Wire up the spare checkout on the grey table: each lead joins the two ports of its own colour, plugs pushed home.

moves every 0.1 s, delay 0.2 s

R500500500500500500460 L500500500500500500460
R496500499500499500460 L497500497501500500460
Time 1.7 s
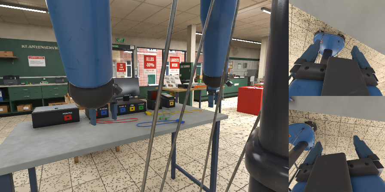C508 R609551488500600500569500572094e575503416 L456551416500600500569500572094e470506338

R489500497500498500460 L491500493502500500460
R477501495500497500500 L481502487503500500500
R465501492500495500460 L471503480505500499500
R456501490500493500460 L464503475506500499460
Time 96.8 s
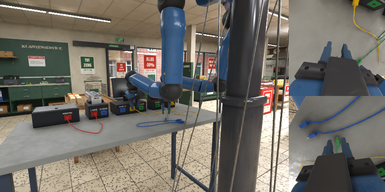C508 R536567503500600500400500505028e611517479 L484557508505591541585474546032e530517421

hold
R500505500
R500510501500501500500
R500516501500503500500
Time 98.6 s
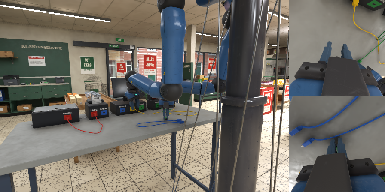C508 R536577503500600500401500511009e612517479 L484557508505591541585474546032e530517421

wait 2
R500494500
R500487501500501500500
R499481502500504499500
R498480503500507497500
R497486505499511495500
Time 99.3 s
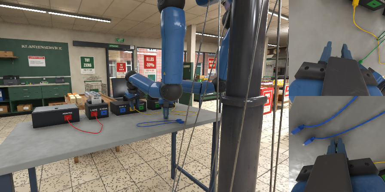C508 R536573503500600500401500512009e611517479 L484557508505591541585474546032e530517421

R496493507499515495500
R496497507498516494500
R496499507498516494500
R495499507498516494500
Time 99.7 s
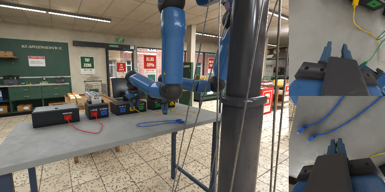C508 R535568506507600498405507531009e605515481 L484557508505591541585474546032e530517421

R496498507498516494500
R496498507497516495500
R495498506497516495500
R494498507497517495500
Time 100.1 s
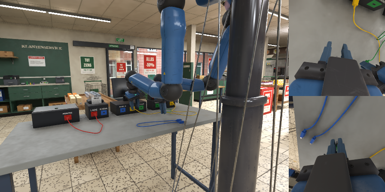C508 R533567509515599491417517553009e597513485 L484557508505591541585474546032e530517421

R494498507496517496500
R495498506496516497500
R495498506496516497500
R494498506495516497500
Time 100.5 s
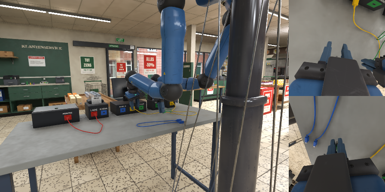C508 R530566512517597480435526571009e592511490 L484557508505591541585474546032e530517421

R493497506495517497500
R494498506495517497500
R494498506494516497500
R494498505493515497500
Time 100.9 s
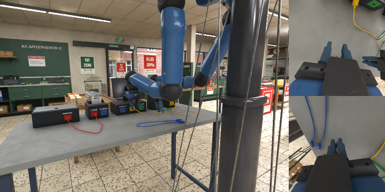C508 R528566515515594469456535583009e588508495 L484557508505591541585474546032e530517421

R494497506493516497500
R493497506494516497500
R493498506494516498500
R492498506494516499500
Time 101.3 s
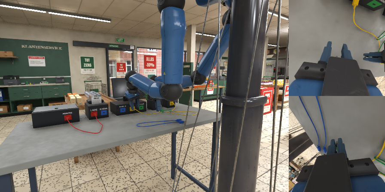C508 R525565518510589456479545587009e585505500 L484557508505591541585474546032e530517421

R492498506494516500500
R493497507494517500500
R492497507494517500500 L501500500
R492498507494516501500 L505500503501500498500
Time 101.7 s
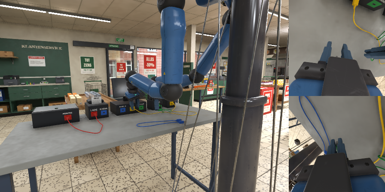C508 R522564521499584447502553584009e586504504 L484557508505591541585474546032e530517421

R492498507494516501500 L508499507502500497500
R492497507494516501500 L511499510503500496500
R491497507494517502500 L515499512503500495500
R491498507494517503500 L516499513503499494500
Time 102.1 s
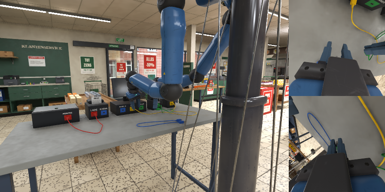C508 R518563524483579441522561576009e587504507 L487556510508590543584471546032e530517422

R492498508494516503500 L516499513504500494500
R492498508494516503500 L516499513504500494500
R491497508495516503500 L516498513503500495500
R491497509495516503500 L515498513503500495500
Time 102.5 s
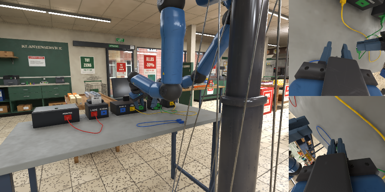C508 R514562528465572441537569562009e591505507 L494556515516587547581461544032e529518422

R491498509495517504500 L515499513504500494500
R491497509495517505500 L516499513504500494500
R492497509496516505500 L516498513504500494500
R492498509496516504500 L515498512504500494500
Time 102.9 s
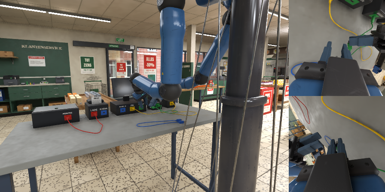C508 R510561532446565447547576546009e596508505 L501556521523583551577452542032e529518423

R493498509497515504500 L514498511503500495500
R495498507498511504500 L510499508502500497500
R496498504499506503500 L506499505502500498500
R498499501499503501500
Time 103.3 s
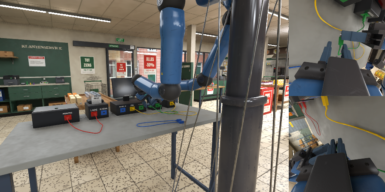C508 R507560536431559458550581530009e600510502 L508555526529578555573444540032e528518424

L501500500
L500500500
hold
L500500500
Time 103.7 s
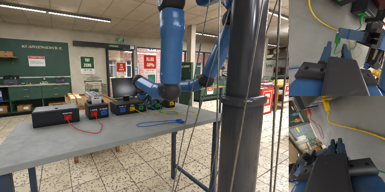C508 R506560537428557460550582527009e600511501 L509555527531577556572443539032e528518423

L501502502
L503505504
L504509507
L504511509499499500500
L504509507
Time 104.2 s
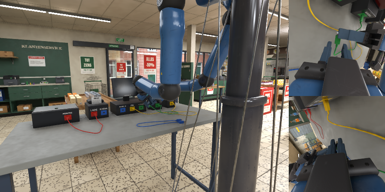C508 R506560537428557460550582527009e600510501 L510557528531577556572443539032e528518424

L503506504
L501502502
L500500501
L500500500500500500468
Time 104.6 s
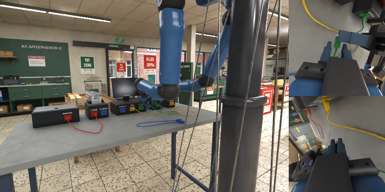C508 R506560537428557460550582527009e600510501 L512561531530577556572443541032e527517426

hold
hold
L500500500
hold
hold
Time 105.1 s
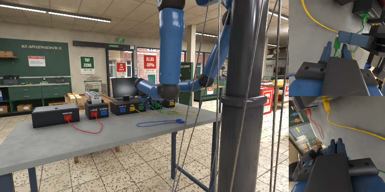C508 R506560537428557460550582527009e600510501 L512561531530577556572443541018e527517426

hold
hold
R500500500500500500519
hold
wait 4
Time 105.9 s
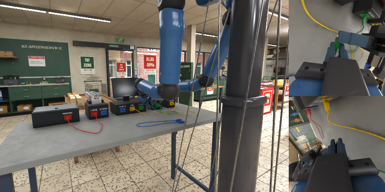C508 R506560537428557460550582527015e600510501 L512561531530577556572443541016e527517426

R503497502
R508493505
R515488508
R522484512
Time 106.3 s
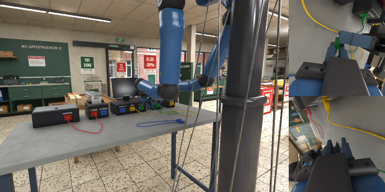C508 R507559538428557460550582527028e601511501 L512561531530577556572443540016e527517426

R523484510501503499500
R519489505502506497500
R516496498502509495500 L499501501500500502500
R512501493503513493500 L498502503498500504500
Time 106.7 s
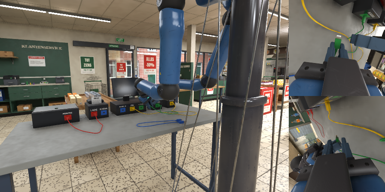C508 R516553542428558464552581527028e607513498 L512561531530577556572443541016e527517426

R511503489503515493500 L496502505497500505500
R511504489502515493500 L495503507496500507500
R512504490502515493500 L495505509495500508500
R512504490502515492500 L494505510495500508500
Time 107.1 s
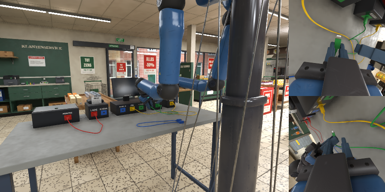C508 R522553538428567480565574518028e614516486 L510562533525581553575449542016e526517429

R513504490501515492500 L494504509495500508500
R513503490501515492500 L494503508495500509500
R513503489500515492500 L494504508494500509500
R513504488500515492500 L494504508495500508500
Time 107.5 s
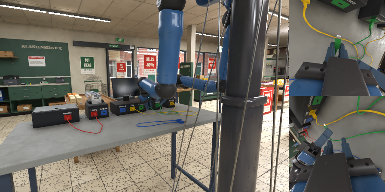C508 R528555534435576498576565502028e622517476 L508564537514587547581463545016e525517434

R513504489499515492500 L494504508495500508500
R513503489499515493500 L494504509495500508500
R513503489499515493500 L494504509495501508500
R514504488498515492500 L494504508495501508500
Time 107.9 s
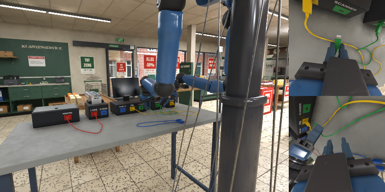C508 R533556528446583511581556483028e628517471 L505566541502592540585477548016e524516441

R514503488497515492500 L494503509495500509500
R514503488497516493500 L494504509495500508500
R514503488497516493500 L493503509496500507500
R514503487496515493500 L493503509497500505500
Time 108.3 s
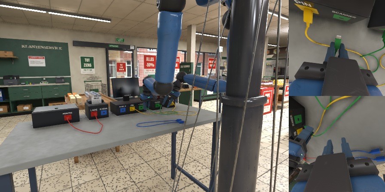C508 R539557523459589520581545462028e631517470 L503568545490594533587492548016e524514448

R513502487495515493500 L494503510498500503500
R513503486495515493500 L494502510
R513503486495515494500 L495502508
R514503486495515494500 L496501505
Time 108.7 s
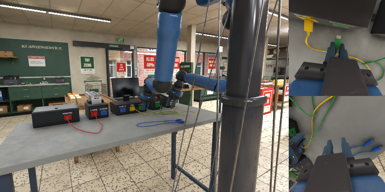C508 R545559517474594522573534441028e632517471 L500570550484594530588500548016e523512454

R514503486494515494500 L498500503
R513502486494515495500
R513502485493515495500
R514502485493515495500
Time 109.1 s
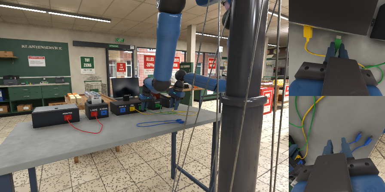C508 R551560510487598518559522422028e632517471 L499570552484594530588500548016e523511456

R513503486493515496500
R512504485493515497500
R512506486493514497500
R511510487493512497500
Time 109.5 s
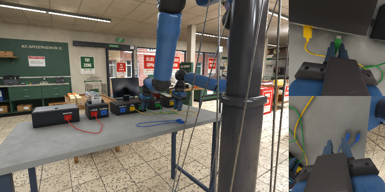C508 R557562504496599509540510409028e633517471 L499570552484594530588500548016e523511456

R509511490495510498500
R505509494497506499500
R502505497
R500502499
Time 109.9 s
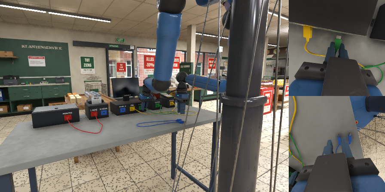C508 R561566498500600501524501403028e635517470 L499570552484594530588500548016e523511456

R500500500500500500500
R500500500
hold
L499500501
L499500502
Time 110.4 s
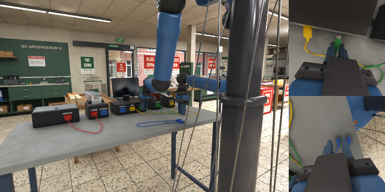C508 R561567498500600500523500403028e635517470 L499570552484594530588500548016e523511456

L498499504
L497499505
L496500505
L497500505
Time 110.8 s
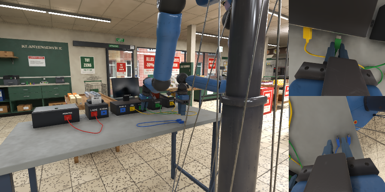C508 R561567498500600500523500403028e635517470 L498570554484594530588500548016e522510458

L497500505
hold
R499500501
hold
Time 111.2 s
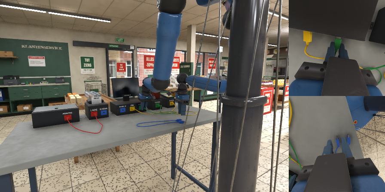C508 R561567498500600500523500403028e635517470 L497570554484594529588500548016e522510459

hold
L496500506
L495500509
L493500512
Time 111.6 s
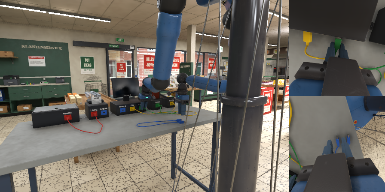C508 R561567498500600500523500403028e635517470 L497570555484594529588500548016e522510460

L491500515
L492500513
hold
L494500510
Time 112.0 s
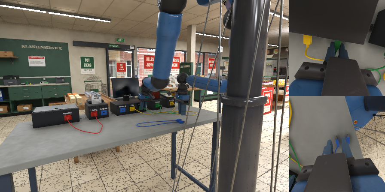C508 R561566497500600501523501403028e635517470 L497570556485595528588500548016e521508462

L496500508
L498500504
L500500500
L500500500
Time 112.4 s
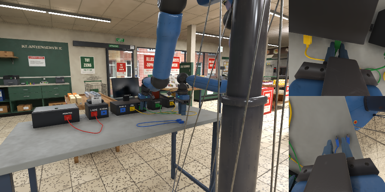C508 R561567498500600500523500403028e635517470 L497570556485595528588500548016e521509461

hold
hold
R500504499 L500500500500500501516
R500510500500501500500
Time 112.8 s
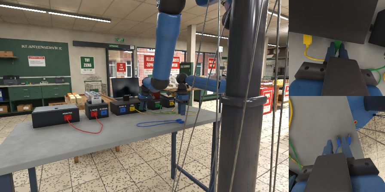C508 R561567498500600500523500403028e635517470 L497570556484594529588500548016e521509460

R500516500
R500520499500501500500
R501517498500501500500
R501511499
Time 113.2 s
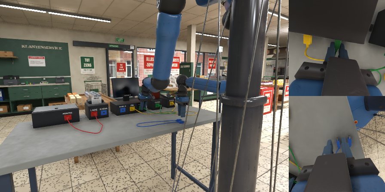C508 R561572498500600500522500402028e636517470 L497570556483594529588501548028e522509460

R500505500
hold
hold
R500500500500500500472
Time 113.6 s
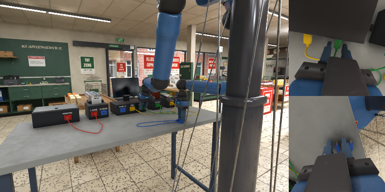C508 R561576498500600500521500402028e636517470 L497570556483594529588501548032e522509460

hold
hold
hold
hold
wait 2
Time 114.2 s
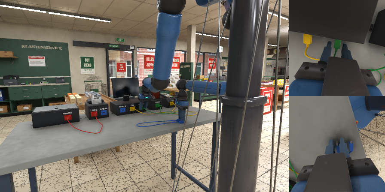C508 R561577498500600500521500402009e636517470 L497570556483594529588501548032e522509460

hold
R500494500 L502494497
R499487500 L504488494
R494482500501497501500 L506483489
R488480500503494501500 L505479485501500499500
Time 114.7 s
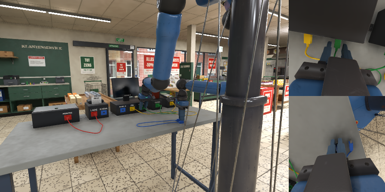C508 R561575498500600500521500402009e636517470 L497568555483594529588501548032e522510458

R482486501505490501500 L499484479502500497500
R476493503507486502500 L490491474503500494500
R472497503507485503500 L483495468505500492500
R471497502507485504500 L479497463506500491500
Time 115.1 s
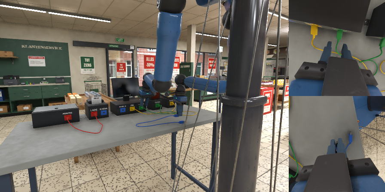C508 R555568498498600506533506406009e631517473 L498561547486594532588497548032e522514449

R471498502507485505500 L478497460506500490500
R472498502506485505500 L479496460506500490500
R472498502506485505500 L479496461506500490500
R472498502506485505500 L478497461505500490500
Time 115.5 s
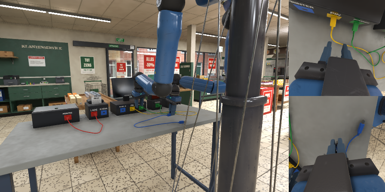C508 R542567500490598515553518417009e624518475 L487559531500592540586479547032e522517435

R471497502506485506500 L478497461505500490500
R471497502505485506500 L478496461506500490500
R471497501505485507500 L478496461506499490500
R471498501505485507500 L478496461505499490500
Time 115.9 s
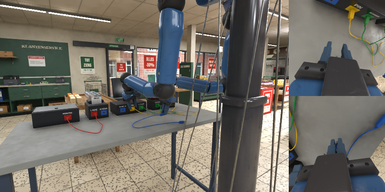C508 R529566501478595521569530434009e619517476 L477557513515587547581462544032e523517428

R471497501504485507500 L480496463505500491500
R471497501503485507500 L482496468504500492500
R471497500503485507500 L488498478503500495500
R471497500503484508500 L493499488501500497500
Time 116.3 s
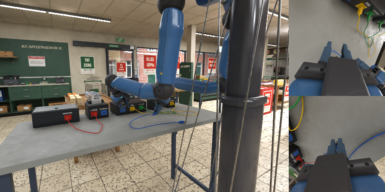C508 R516565502464591521579542454009e615517476 L467555497527579555574446541032e520517427

R472498500503484508500
R472497500502485508500
R472497499501485508500 L500500500
R471497498501485508500
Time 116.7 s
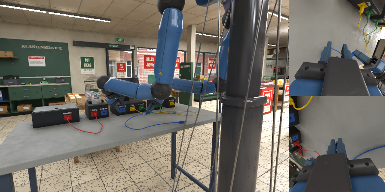C508 R503564503450585515582553476009e610516478 L464555492531577556572443540032e519517427

R472497498500485508500
R472496499500485508500
R472496499500485508500
R473497498499484508500
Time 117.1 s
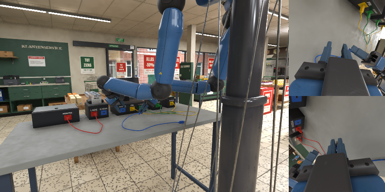C508 R490563503438578503578562496009e602515481 L464555492531577556572443540032e519517427

R473497497499484508500
R473496498498485508500
R473496498498485508500
R473496498498485508500
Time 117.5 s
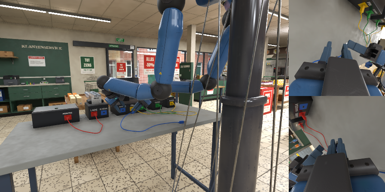C508 R477562503430570486569572513009e592511486 L464555492531577556572443540032e519517427

R475496497497485507500
R477497498497486506500
R483497499498490504500
R490498499499494503500
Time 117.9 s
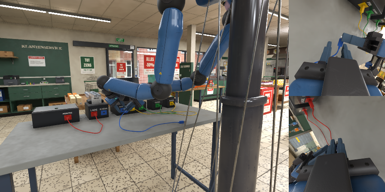C508 R465560502427561467555580524009e578503494 L464555492531577556572443540032e519517427

R497499499
hold
hold
hold
